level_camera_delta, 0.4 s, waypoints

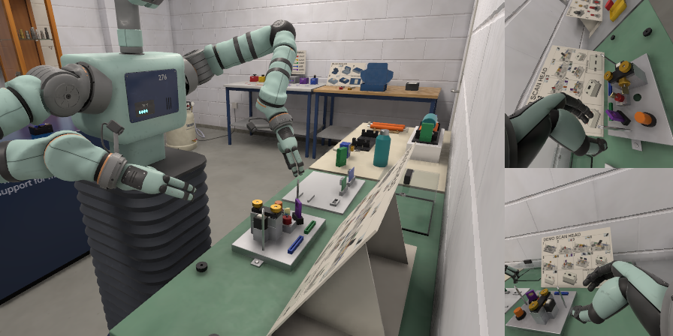R -141 258 564, 54 57 62, 75 0 -66, 35, tips 13 15 104, 20 63 105, 6 63 105. L 106 314 808, 26 97 4, -23 2 97, 40, tips 13 -13 105, 17 -65 105, 3 -66 106. Base. Camera 469, -1 36 93, 100 2 0

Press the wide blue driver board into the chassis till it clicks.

R500500500500500500501t500500500i500501500m500500500 L605497609492458512500t500500500i500501500m500500500 B500500500
